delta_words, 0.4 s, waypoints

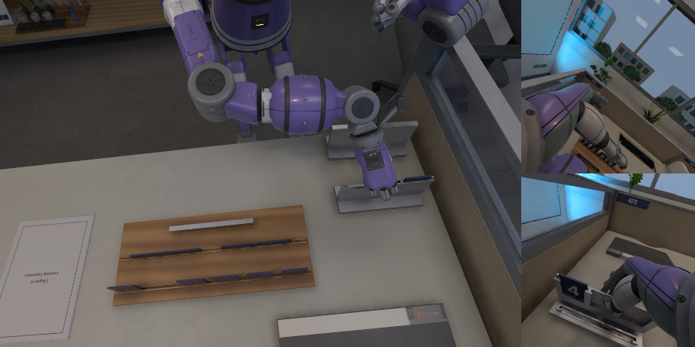R 250 646 302, 34 94 3, 8 0 -100, 5, tips 15 37 125, 24 58 126, 6 57 126, -10 40 66. L 92 224 385, -75 34 -57, -62 -7 78, 96, tips 15 12 123, 21 -106 124, 4 -106 125, -13 -107 122. Base. Camera 729, -6 88 47, 100 7 0

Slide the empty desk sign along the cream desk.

R right 0 close 5t501509497i499494499m500494498r500500499 L right 0 B500500500
